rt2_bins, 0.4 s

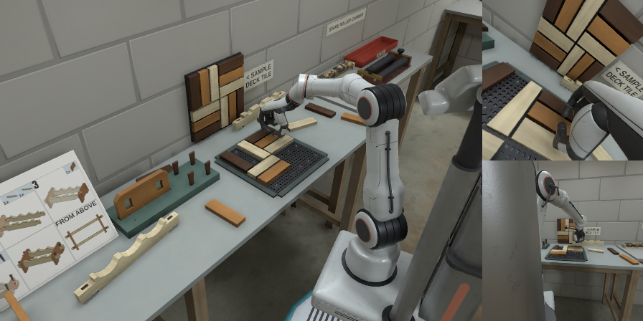R 570 -356 888, 0 0 -100, 96 -29 0, 4, tips 25 49 153, 25 85 155, 9 62 92, -14 58 83, -31 59 75. Base. Camera 37 882 1787, 38 -70 -61, -88 -48 -1

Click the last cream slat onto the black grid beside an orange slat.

0 108 69 136 129 127 99 202 127 115 132 126 142 132 128 126 138 128 127 133 129 126 136 128 128 128
